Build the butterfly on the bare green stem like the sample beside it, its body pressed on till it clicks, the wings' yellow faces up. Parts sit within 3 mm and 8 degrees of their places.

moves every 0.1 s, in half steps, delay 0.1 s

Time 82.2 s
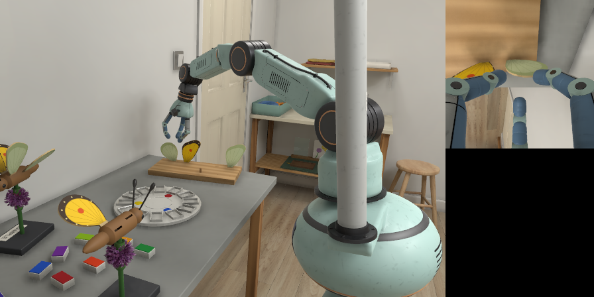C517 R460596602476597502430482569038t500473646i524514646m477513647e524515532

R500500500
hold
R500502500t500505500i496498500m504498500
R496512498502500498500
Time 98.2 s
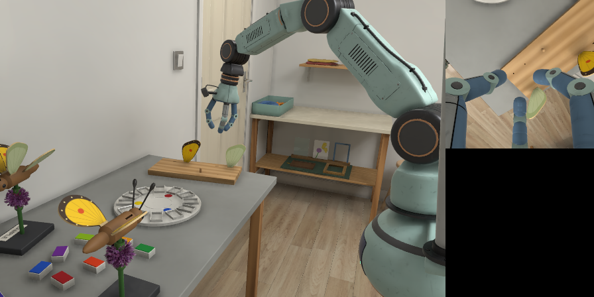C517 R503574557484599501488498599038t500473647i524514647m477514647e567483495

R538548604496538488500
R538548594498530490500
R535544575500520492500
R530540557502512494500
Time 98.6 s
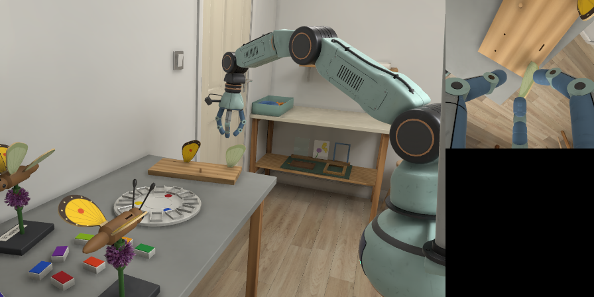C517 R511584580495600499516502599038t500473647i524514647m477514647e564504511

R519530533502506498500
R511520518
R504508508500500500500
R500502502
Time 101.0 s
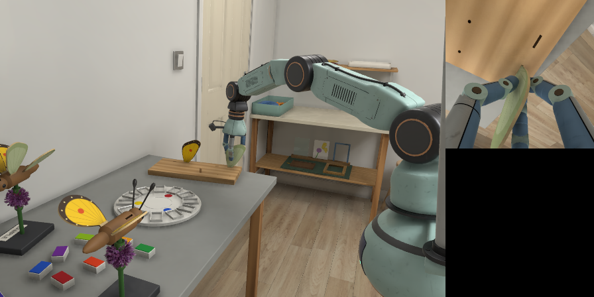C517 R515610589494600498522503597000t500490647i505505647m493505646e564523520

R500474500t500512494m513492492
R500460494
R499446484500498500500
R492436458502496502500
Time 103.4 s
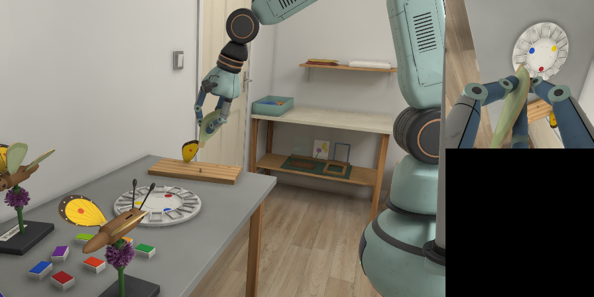C517 R495554470471595512442473577000t500491647i505505647m494505646e590456454

R473484377510474502500
R473488379510474504500
R471490377510474504500
R469494377512474502500
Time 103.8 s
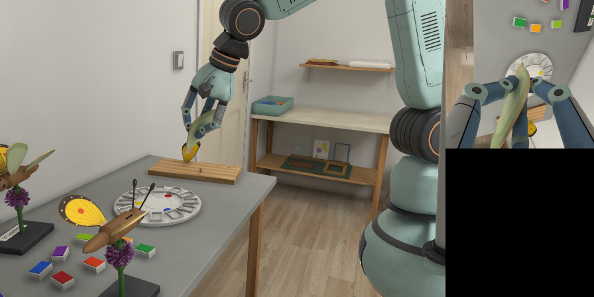C517 R489550444466593514429465562000t500491647i505505647m494505646e589456450

R467500377514474503500
R465508377512476502500
R462518384510478502500
R458532396508482502500
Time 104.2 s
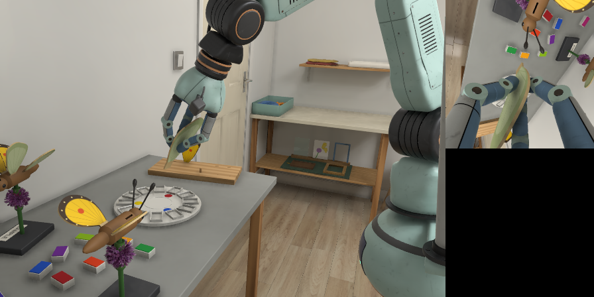C517 R483550420463591517421459546000t500491647i505505647m494505646e580459442

R455542412506486502500
R458550442504492502500
R465552473502496502500
R476540495
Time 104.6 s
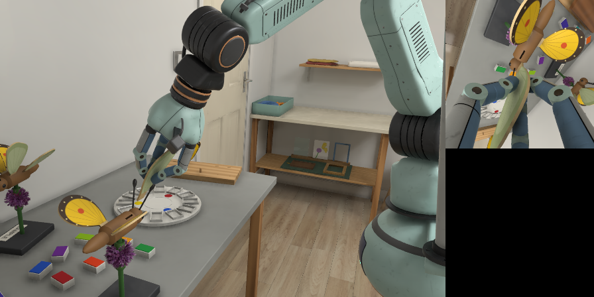C517 R473560401460590518417456535000t500491647i505505647m494505646e568467431

R488526504
R496512506
hold
hold
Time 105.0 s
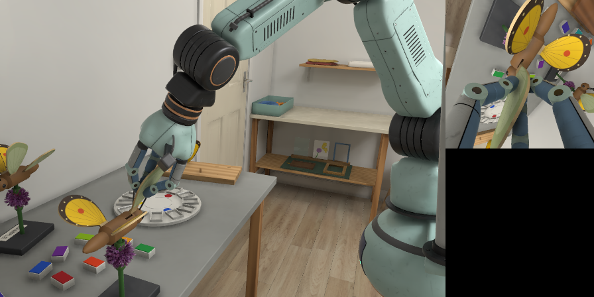C517 R471565401459590518417456534000t500491647i505505647m494505646e563470429

hold
R498502498500498500500
R496504496502496498500
R496504498
R496504500
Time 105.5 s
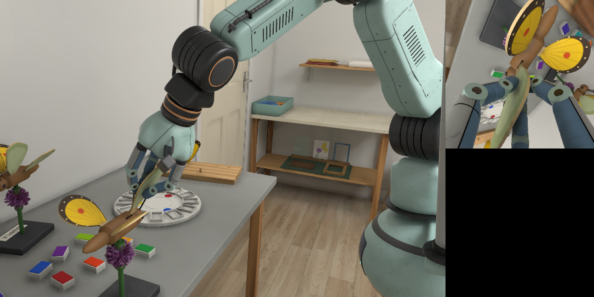C517 R470566400460590518416456533000t500491647i505505647m494505646e563470429

R496508502
R494510502
R494510502
R496510502
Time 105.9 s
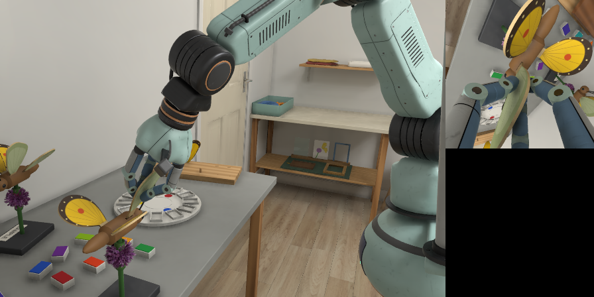C517 R469567401460590518416456533000t500491647i505505647m494505646e562471428

hold
hold
hold
R498506504496496502500
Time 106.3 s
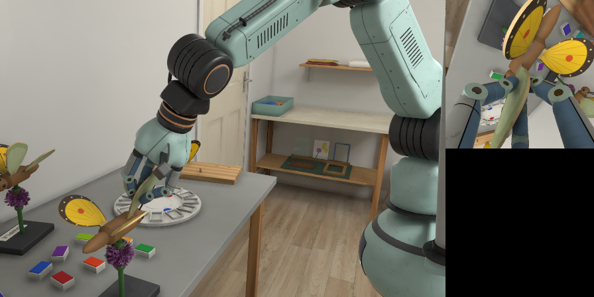C517 R469568401460590518416456533000t500491647i505505647m494505646e561472428

R496510508492494504500
R498512506496498506500
R500512502502502506500
hold
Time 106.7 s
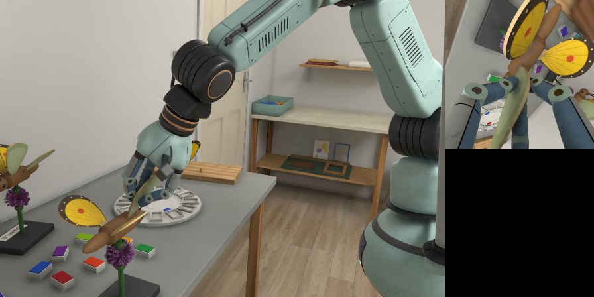C517 R468570402457589514417455532000t500491647i505505647m494505646e561471430

R500502498502500502500
hold
hold
Rt500509495i490493493m510494493
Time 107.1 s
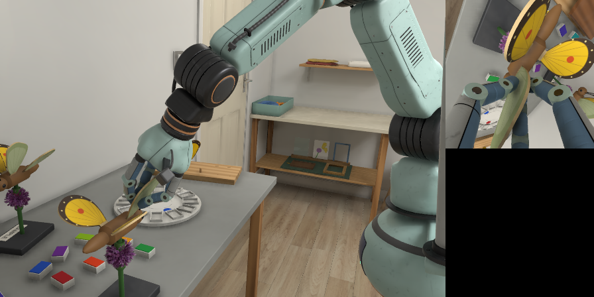C517 R468571402455588516418453532000t500491647i505505647m494505646e561471429

Rt500503499i496497498m503498498
Rt500499500i501500500m499501500
Rt500497500i503501500m497501500
Rt500495500i504502500m496502500
Rt500492499i509504499m494503499
Rt500495499i509503499m494503500
Rt500498499i506502500m496502500
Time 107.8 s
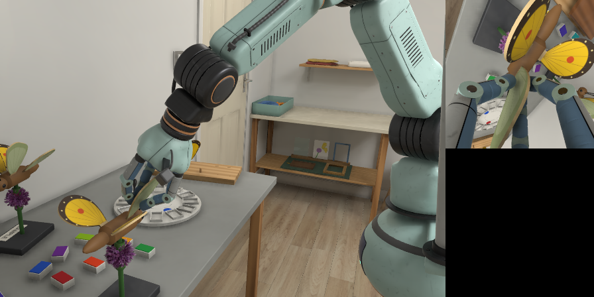C517 R468571402455588516418453532011t500484647i510507647m489507646e561471429

Rt500501500i502500501
Rm499500500
hold
hold
R504490498t500494500i505503500m495503500
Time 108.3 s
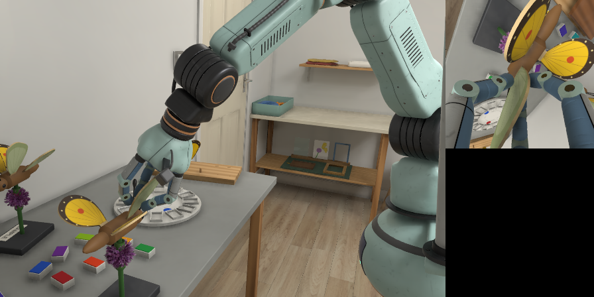C517 R468571402455588516418453532019t500483646i515509647m485509646e561471429

R512476496t500490500i508505500m491505500
R524454491
R532438489
R534434497498502500500i502501500
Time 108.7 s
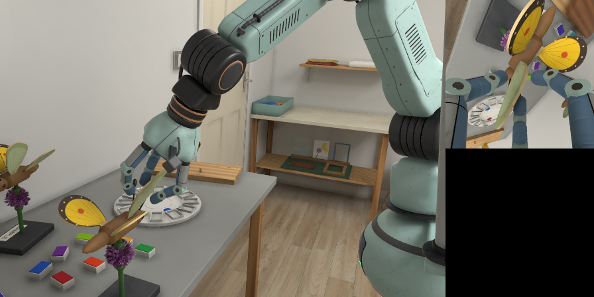C517 R472564400455588515418452532036t500474647i522513647m478513646e565469430

R534442511498506500500
R534452541494512504500
R535464571490522506500
R534478601482534509500
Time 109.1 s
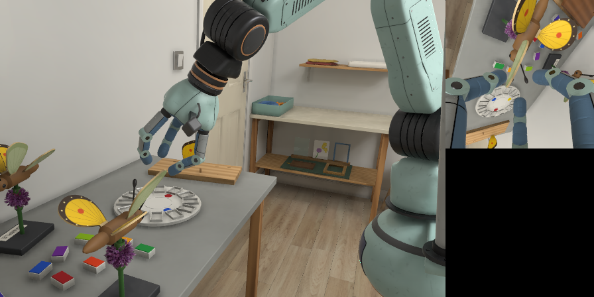C517 R479552406454588515421452539038t500473647i523513647m476514646e575462435

R530492615475544513500
R525502623471554515500
R521508623469558515500
R519514625467560517500
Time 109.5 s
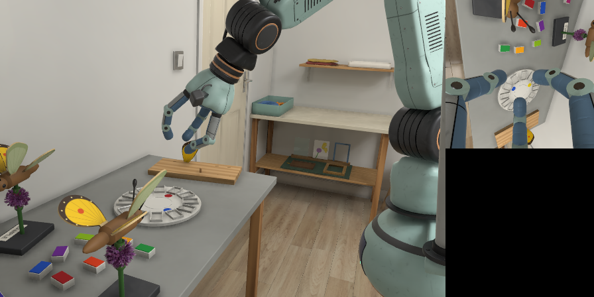C517 R485551431451586515446456572038t500473647i523513647m476514646e587457446

R517516625465560517500
R515520623465558517500
R513522623465556517500
R513524623465556517500
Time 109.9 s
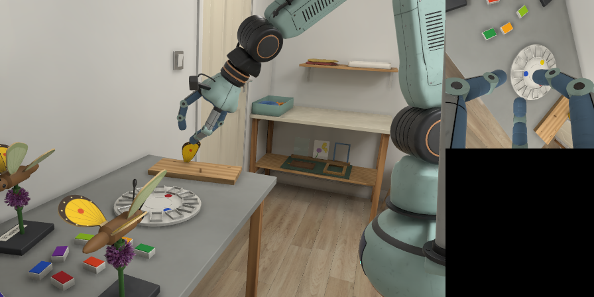C517 R489555458447583515489476596038t500473647i523513647m476514646e594455452

R511524621467554517500
R510524608469548515500
R506522592474540511500
R505518576480532509500
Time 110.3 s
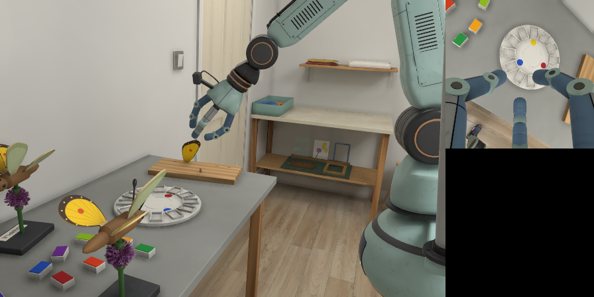C517 R490560482443581515528502596038t500473647i523513647m476514646e593456455

R505514566482530509500
R506516564482528509500
R505518566480528509500
R507524580476534511500
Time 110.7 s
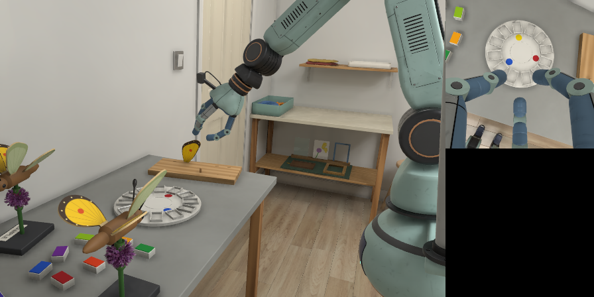C517 R491563497441580516548518586038t500473647i523513647m476514646e589457459

R506526594469542513500
R506532610463548515500
R505534618461550517500
R505536622459552518500
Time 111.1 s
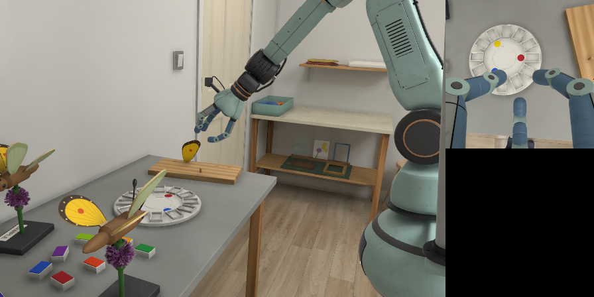C517 R492569519439578515569542559038t500473647i523513647m476514646e582461468

R503536620459552518500
R503536618459552518500
R501538618457552518500
R499538620455550518500
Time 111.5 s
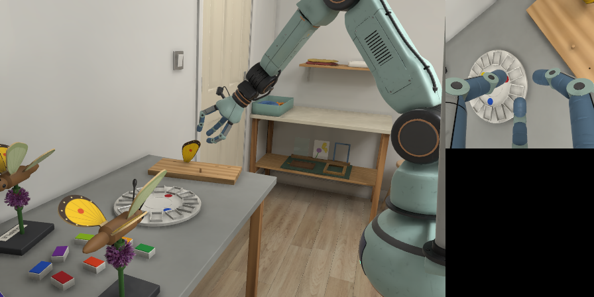C517 R493576542435575516576562519038t500473647i523513647m476514646e575471484

R499540622453550518500
R497542620455550518500
R496542616459546516500
R492542612465538515500
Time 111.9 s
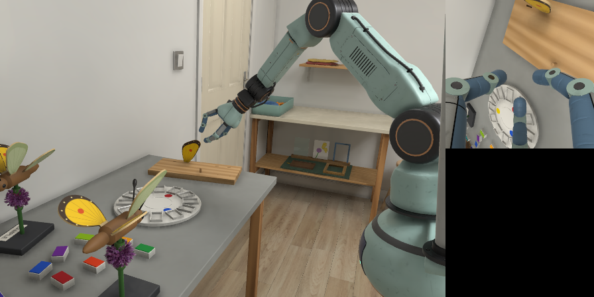C517 R492586572431571515563568463038t500473647i523513647m476514646e571485502

R488542604474530511500
R485540585484520507500
R482534561490512506500
R483524537
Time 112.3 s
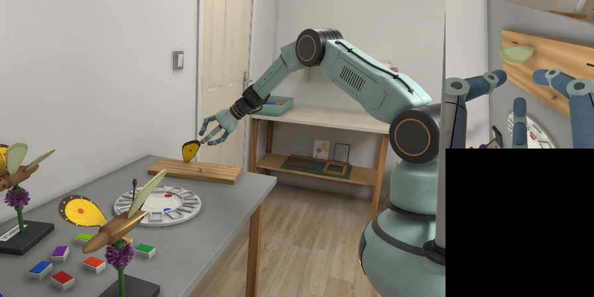C517 R489595592430569515549563440038t500473647i523513647m476514646e569505516

R483516517500502502500
R490508506
hold
hold
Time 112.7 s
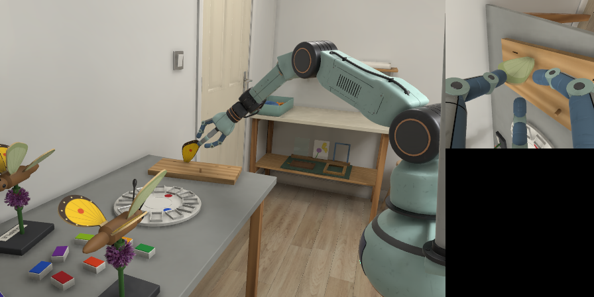C517 R487598596429569515547563438038t500473647i523513647m476514646e568513520

R488512504498502500500t500505500i495497500m504498500
R476524509496502500500
R464536511t500505500i495497500m504498500
R457542512498500502500t500505500i495497500m504497500
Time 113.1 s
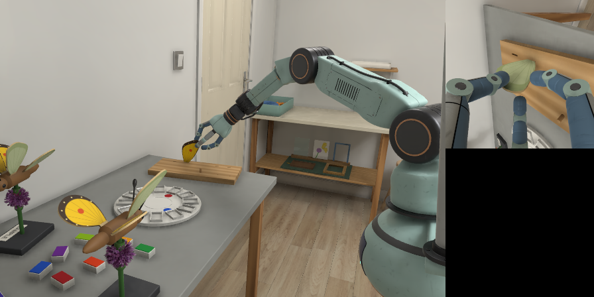C517 R483601597429569515547561436030t500478647i519511647m479512646e567517520

R456542510t500505500i495497500m504497500
R462536509t500505500i495497499m504497500
R474524505500502500500t500505500i495497499m504498500
R484516503t500505500i495497500m504498500
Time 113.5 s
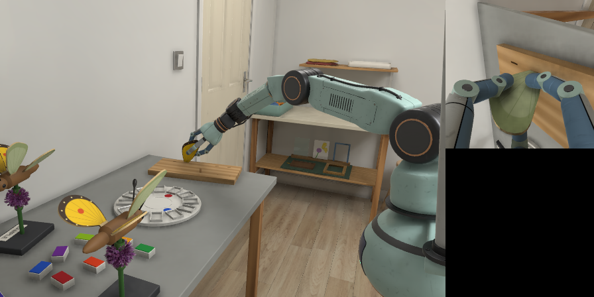C517 R475610599429569514547561436018t500484647i514508647m484509646e563533522

R492508502t500505500m504498500
Rt500505500i496498500m504498500
R500500500t500505500i495497500m504498500
Rt500505500i495497500m504497500
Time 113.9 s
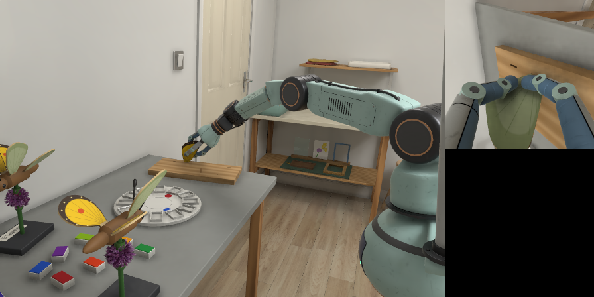C517 R473611599429569514546561435007t500490647i509505647m488507647e562537522

Rt500505500i495497500m505497500
Rt500502498i496498497m504498497
R500498500t500506496i491495493m509495494
R500488500t500510494i486492490m513492491
